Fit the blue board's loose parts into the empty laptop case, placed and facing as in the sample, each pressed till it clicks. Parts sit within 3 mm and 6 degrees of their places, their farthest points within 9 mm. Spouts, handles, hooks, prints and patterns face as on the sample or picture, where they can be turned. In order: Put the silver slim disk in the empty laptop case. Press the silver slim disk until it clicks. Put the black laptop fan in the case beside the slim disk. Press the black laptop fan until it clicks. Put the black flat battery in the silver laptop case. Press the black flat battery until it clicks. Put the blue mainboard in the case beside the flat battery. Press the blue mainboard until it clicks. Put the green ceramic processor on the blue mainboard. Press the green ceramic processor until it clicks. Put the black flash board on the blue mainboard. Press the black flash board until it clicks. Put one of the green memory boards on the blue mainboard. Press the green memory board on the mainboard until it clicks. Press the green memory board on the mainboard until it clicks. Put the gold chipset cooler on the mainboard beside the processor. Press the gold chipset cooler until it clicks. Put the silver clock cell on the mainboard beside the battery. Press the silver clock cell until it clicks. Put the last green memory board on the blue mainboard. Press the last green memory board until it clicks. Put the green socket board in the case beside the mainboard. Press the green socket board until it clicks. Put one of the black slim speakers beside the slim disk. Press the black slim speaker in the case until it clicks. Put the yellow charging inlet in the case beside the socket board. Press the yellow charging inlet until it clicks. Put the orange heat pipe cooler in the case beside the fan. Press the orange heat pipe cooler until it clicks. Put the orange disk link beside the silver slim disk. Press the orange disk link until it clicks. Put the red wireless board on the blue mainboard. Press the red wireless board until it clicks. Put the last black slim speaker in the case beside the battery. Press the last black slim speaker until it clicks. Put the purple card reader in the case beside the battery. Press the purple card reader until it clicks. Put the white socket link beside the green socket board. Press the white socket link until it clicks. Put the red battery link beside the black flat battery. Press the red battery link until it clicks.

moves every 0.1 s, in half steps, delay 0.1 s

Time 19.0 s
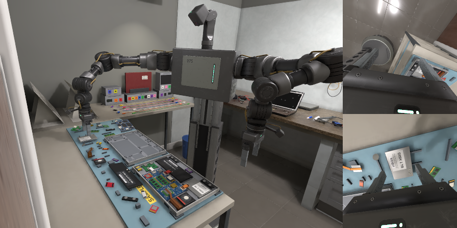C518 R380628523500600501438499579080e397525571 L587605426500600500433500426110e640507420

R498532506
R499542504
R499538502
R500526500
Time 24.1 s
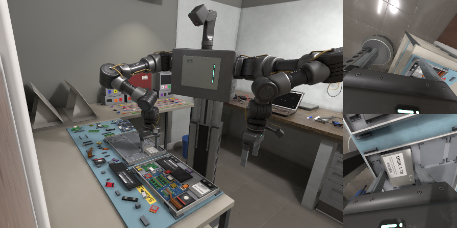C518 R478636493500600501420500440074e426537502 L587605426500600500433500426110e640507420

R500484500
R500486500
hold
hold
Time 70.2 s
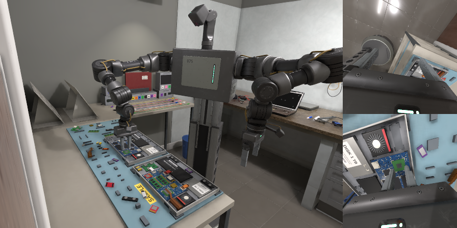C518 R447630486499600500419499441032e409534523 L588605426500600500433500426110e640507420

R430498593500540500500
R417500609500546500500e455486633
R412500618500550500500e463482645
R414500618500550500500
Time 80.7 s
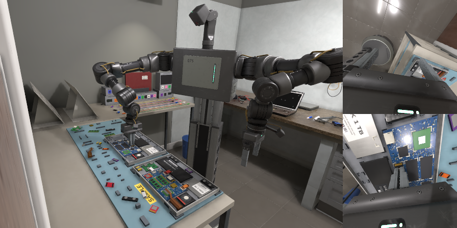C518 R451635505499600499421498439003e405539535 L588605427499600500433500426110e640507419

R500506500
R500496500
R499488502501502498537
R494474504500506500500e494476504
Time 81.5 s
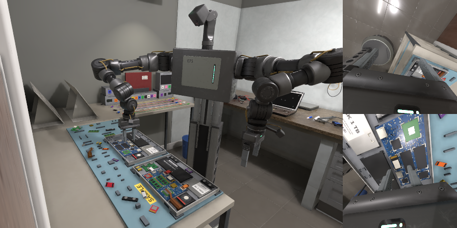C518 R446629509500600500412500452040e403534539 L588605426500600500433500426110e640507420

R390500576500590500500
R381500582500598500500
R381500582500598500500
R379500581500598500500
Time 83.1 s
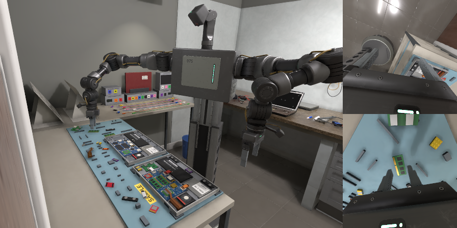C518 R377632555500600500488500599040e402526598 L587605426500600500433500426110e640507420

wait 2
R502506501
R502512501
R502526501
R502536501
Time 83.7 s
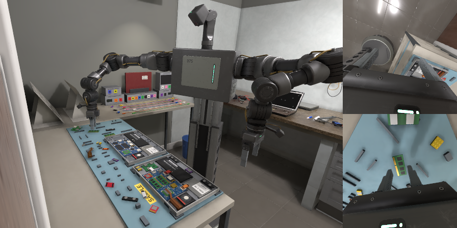C518 R378633555500600500488500599040e402527597 L587605426500600500433500426110e640507420

R500532500
R500520500
R500510500
hold
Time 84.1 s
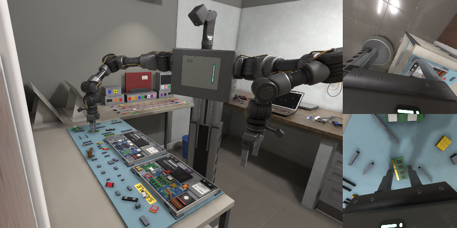C518 R378639555500600500488500599040e402529595 L587605426500600500433500426110e640507420

hold
R500498500500500500481
hold
hold
hold
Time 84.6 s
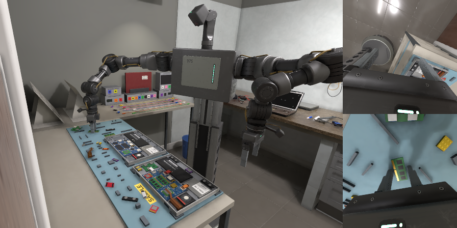C518 R378639555500600500488500599039e402529594 L587605426500600500433500426110e640507420

hold
hold
hold
R500500500500500500490
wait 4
R502492501
R503482499
R503462497500496500500
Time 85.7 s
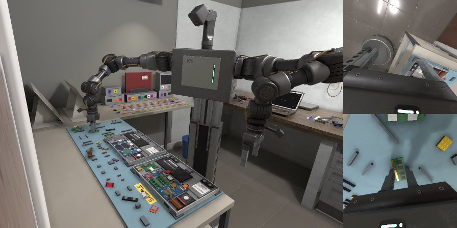C518 R378639555500600500488500599029e402529595 L587605426500600500433500426110e640507420

R507450492500490500500
R525454476502472501500
R546470454502452501500
R571484430500428500500e487496467
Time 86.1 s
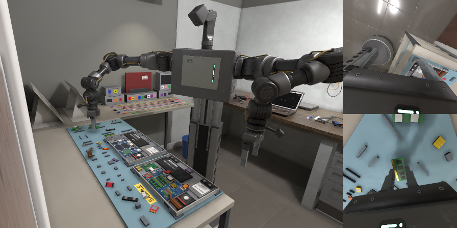C518 R380631553500600500480500598029e402526598 L587605426500600500433500426110e640507420

R586494414501412498500e484498444
R595498402501402498500
R596502405500400500500
R597502403500398500500
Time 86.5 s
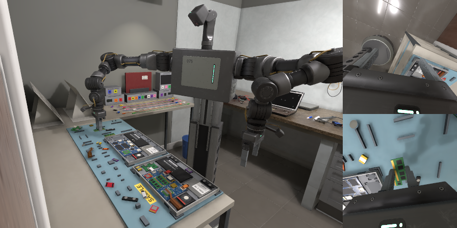C518 R396629537500600500430499572029e400526588 L587605426500600500433500426110e640507420

R597500403501398498500
R598500401501398498500
R599500404501400498500e504508377
R596500405498402499500e512502373
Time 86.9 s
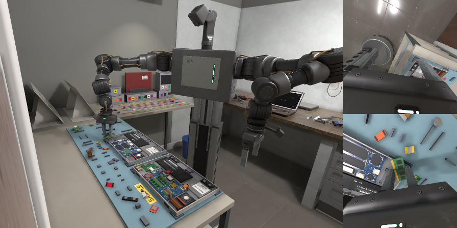C518 R415629518500600501400500509029e398529567 L587605426500600500433500426110e640507420

R587500412498410499500
R571508431500428500500
R549514453500450500500
R526520478500472500500
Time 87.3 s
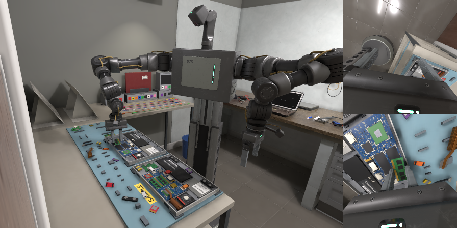C518 R432629500499600500414500449029e401530543 L587605426500600500433500426110e640507420

R509518493
R501512498
hold
hold
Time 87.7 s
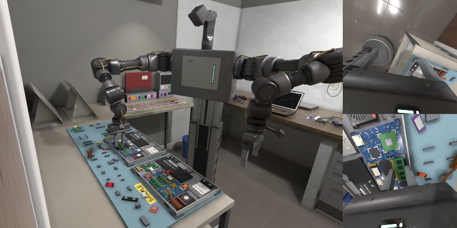C518 R436633497500600500421500439029e403533537 L587605426500600500433500426110e640507420

hold
R497500501
R497504503
R497508501
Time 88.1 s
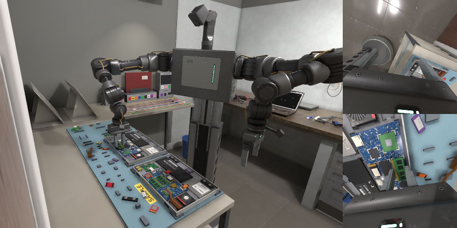C518 R436633497499600500421500439029e403533538 L587605426500600500433500426110e640507420

R497510501
R500508500
R500506500500500500510
R500504500500500500504
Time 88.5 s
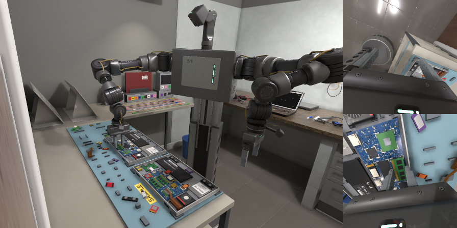C518 R435635497499600500421500439029e403534538 L587605426500600500433500426110e640507420

R500500500
R496496499
R498492499
R500492500
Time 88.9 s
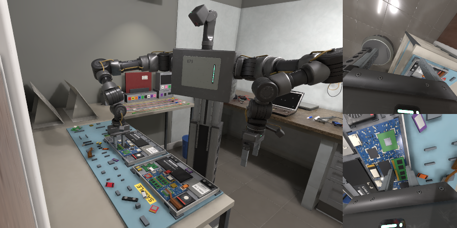C518 R435635497499600500421500439033e403534538 L587605426500600500433500426110e640507420

hold
hold
hold
hold
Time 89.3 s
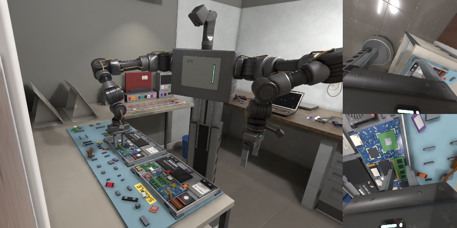C518 R435634497499600500421500439033e403533538 L587605426500600500433500426110e640507420

hold
hold
hold
hold
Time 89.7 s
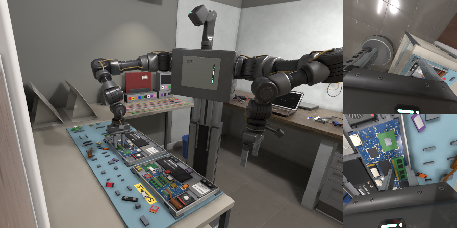C518 R435634497499600500421500439033e403533538 L587605426500600500433500426110e640507420

R500500500500500500479
hold
hold
hold
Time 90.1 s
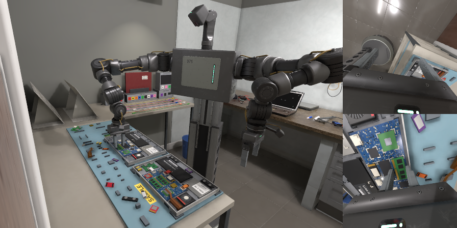C518 R435634497499600500421500439025e403533538 L587605426500600500433500426110e640507420

hold
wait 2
R500502500
R500504500498500499500
R500512500
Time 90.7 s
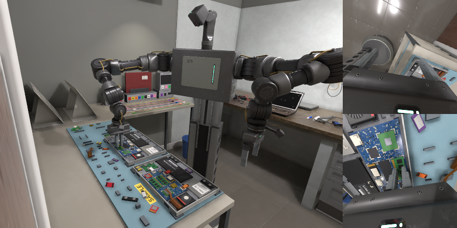C518 R435634497499600500421500439012e403533538 L587605426500600500433500426110e640507420

R500520500
R500526500
R500534500
R500536500
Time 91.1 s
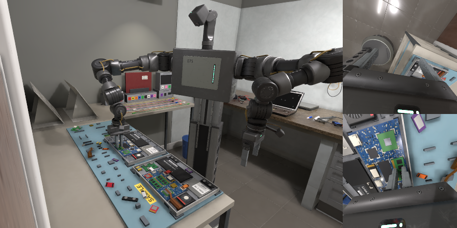C518 R435635497499600499421499439012e403534538 L588605427500600500433500426110e640507420

hold
hold
R500520500
R500506500501498498500
R500496500
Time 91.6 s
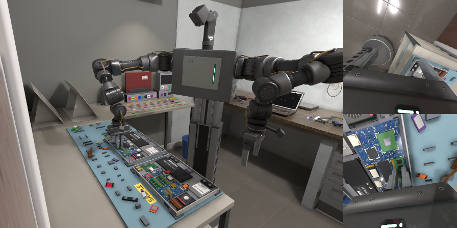C518 R435635497499600499421499439012e403534538 L588605427500600500433500426110e640507420

R499486502501500498520
R495472507500504500500
R486464518500508500500
R464474542500518500500
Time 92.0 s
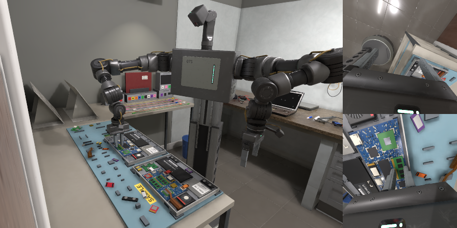C518 R435632497500600500420500440029e402533539 L587605426500600500433500426110e640507420

R440490569500530500500
R419498595500542500500e478482620
R407500609500548500500
R403500612500550500500
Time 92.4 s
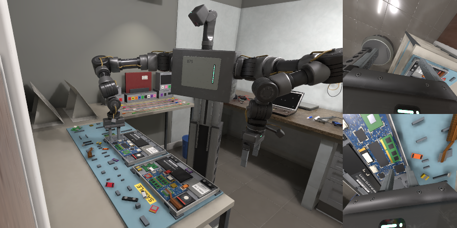C518 R424629510500600500410500456032e398529556 L587605426500600500433500426110e640507420

R403500614500552500500
R404498610500550500500
R403500612500550500500
R403502614500550500500
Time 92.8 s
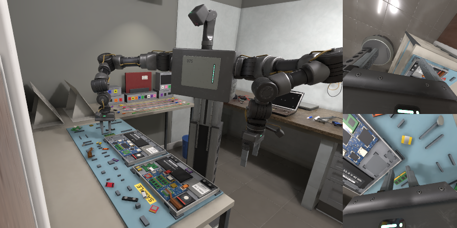C518 R405629532500600500401500489032e399527583 L587605426500600500433500426110e640507420

R403500614502550501500
R401500611502550501500
R404500610501550503500
R405500608499550502500
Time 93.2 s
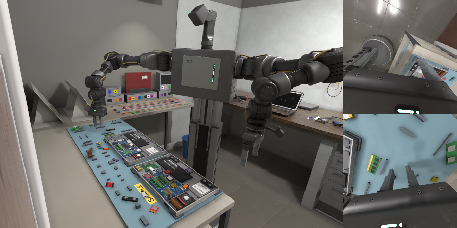C518 R385629555501600500403501524032e404525601 L587605426500600500433500426110e640507420

R411500602499546502500
R429504581500536500500
R448510559502526501500
R473514530502514501500
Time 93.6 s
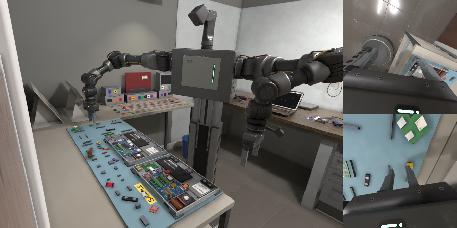C518 R368629575500600499415501553032e406524607 L587605426500600500433500426110e640507420

R489514511
R497510501
R502504501
hold
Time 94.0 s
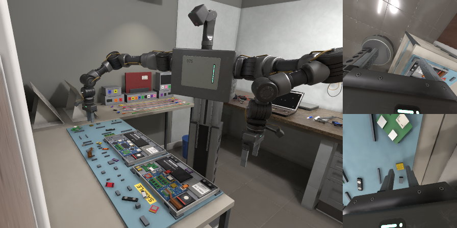C518 R364632579500600500419500558032e405525606 L587605426500600500433500426110e640507420

R500500500500502500500
hold
hold
R502506501
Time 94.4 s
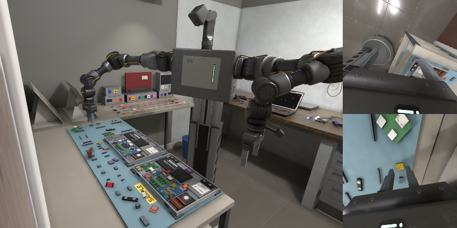C518 R364632579500600500419500559032e405525606 L587605426500600500433500426110e640507420

R502512501
R501526503
R500534500
R500532500
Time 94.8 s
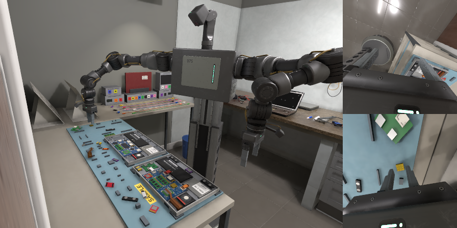C518 R364634579500600500419500559032e405526604 L587605426500600500433500426110e640507420

R500520500
hold
hold
hold
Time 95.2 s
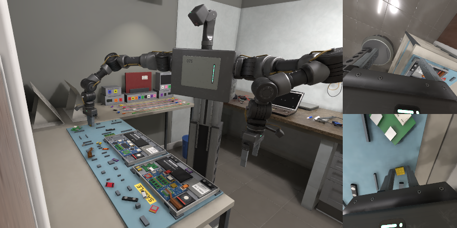C518 R364639579500600500419500559032e404527602 L587605426500600500433500426110e640507420

R500500500499500502481
hold
R500500500500500500500
hold
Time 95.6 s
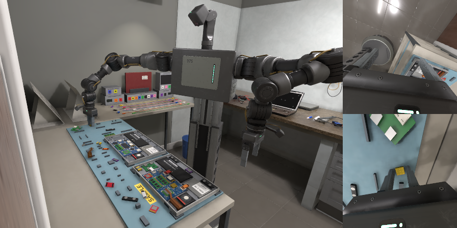C518 R364639579500600500419500559029e404527602 L587605426500600500433500426110e640507420

R500500500
hold
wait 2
R500492500
R502480501
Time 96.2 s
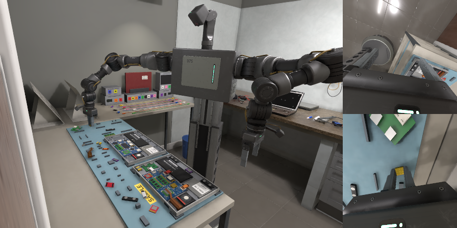C518 R364639579500600500419500559021e404527602 L587605426500600500433500426110e640507420

R503460497500498500500
R513448490500494500500
R534456468500486500500
R559472444500476500500
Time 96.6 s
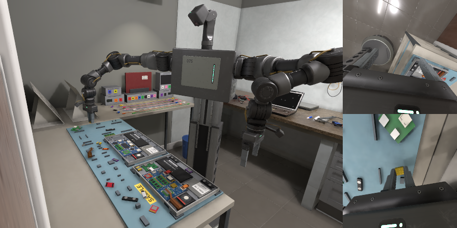C518 R366631578499600500418500557021e406525606 L587605426500600500433500426110e640507420

R584488419501466498500
R601496403501460498500
R610500393500456500500
R613500395500454500500
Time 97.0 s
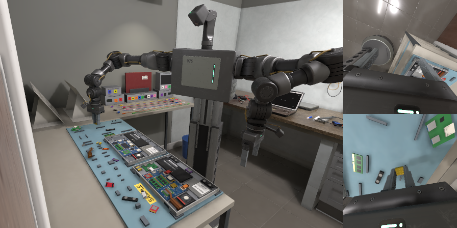C518 R383629561499600500407499536021e406524607 L587605426500600500433500426110e640507420

R612500394499454497500
R613500397501454498500e472514415
R611500396501456498500e474520399
R610498393500456500500e477520381
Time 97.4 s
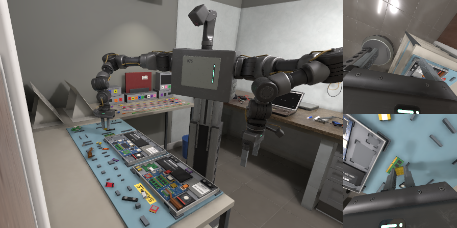C518 R405629540499600500400499504021e401527594 L587605426500600500433500426110e640507420

R612502394501454498500
R612500394500454500500
R611500396500456500500
R611500396498456499500
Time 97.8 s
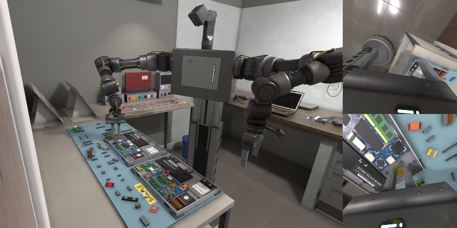C518 R427629519499600500404499473021e398532568 L587605426500600500433500426110e640507420

R608500397499456497500e534516341
R603500404501458498500e546502342
R583506421500466500500e547492368
R558514446500476500500
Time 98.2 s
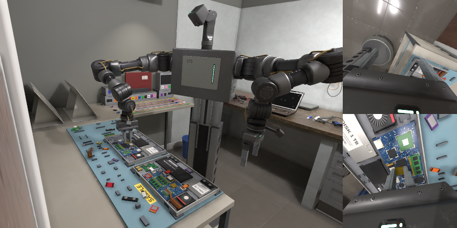C518 R449629499500600500416500446021e404535536 L587605426500600500433500426110e640507420

R531520471
R513518490500494500500
R501512498
hold
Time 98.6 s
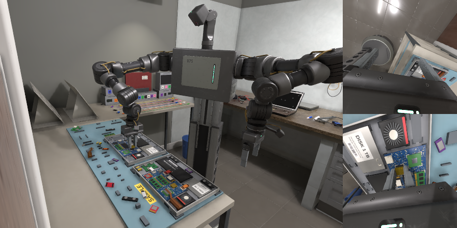C518 R455632494500600500421500439021e410536524 L587605426500600500433500426110e640507420

hold
hold
R499500502498502499500
R499504502
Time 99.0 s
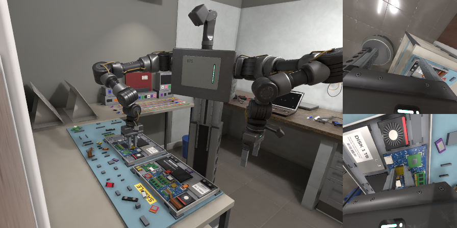C518 R454633493500600500421500439021e410537524 L587605426500600500433500426110e640507420

R499508502
R500512500
R500510500
R500506500500500500510
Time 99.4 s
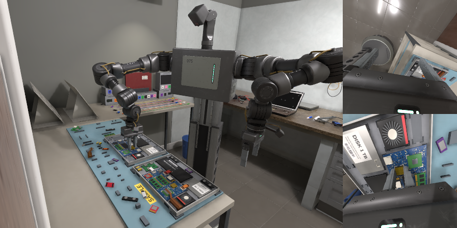C518 R454635494500600500420500440021e410538524 L587605426500600500433500426110e640507420

R500502500500500500503
R500500500
R500492500
R500486500
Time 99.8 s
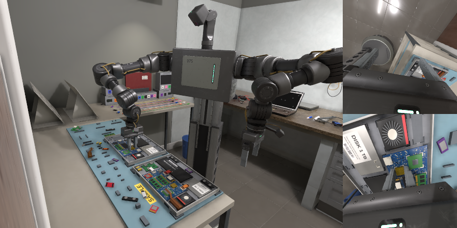C518 R454635494500600500420500439024e410539524 L587605426500600500433500426110e640507420

R500488500
hold
hold
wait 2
R500500500500500500483
